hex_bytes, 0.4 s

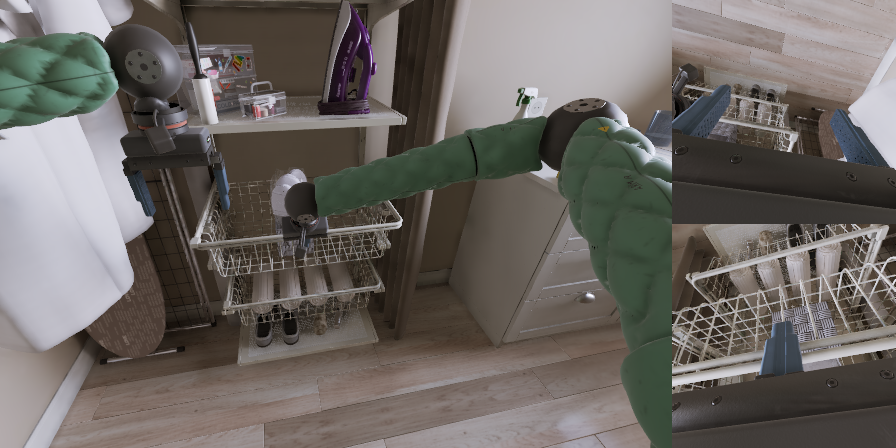R -86 483 658, -9 87 48, -98 0 -19, 0. L -250 239 435, 0 100 0, -98 0 -19, 110. Camera 608, 0 54 84, 100 0 0

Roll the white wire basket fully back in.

53580B999800800800FFF801800800800800800000
